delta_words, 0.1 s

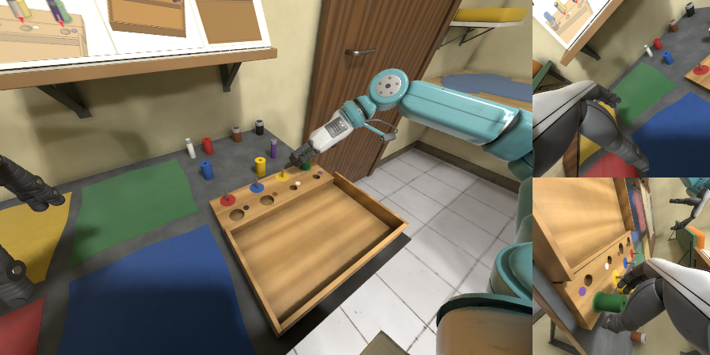R 111 295 411, -32 85 42, -80 -1 -60, 56, tips 15 11 125, 21 83 125, 4 82 126. L -239 171 100, 0 100 0, 53 0 -85, 96, tips 15 12 123, 21 -106 124, 4 -106 125. Base. Head -32 42. Camera 359, 0 67 74, 100 0 0

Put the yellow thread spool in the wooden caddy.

R up 9 open 1t500500500i500500500m500500500 B500500500 E499500
